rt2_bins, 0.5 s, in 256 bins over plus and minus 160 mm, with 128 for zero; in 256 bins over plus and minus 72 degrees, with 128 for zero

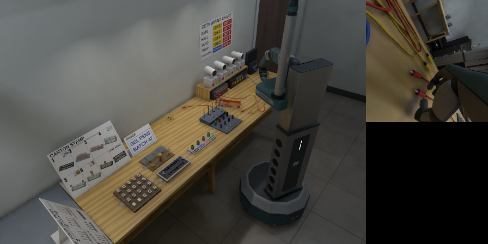R 502 -173 10, -7 45 -89, -99 -15 1, 15, tips 17 26 106, 17 68 107, 7 43 74. Base. Camera -1148 1184 1243, 76 -27 -59, -38 -92 -6

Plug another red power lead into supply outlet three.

0 128 128 121 128 128 128 215 128 128 128 128 128 128 128 128 128 128 128 128
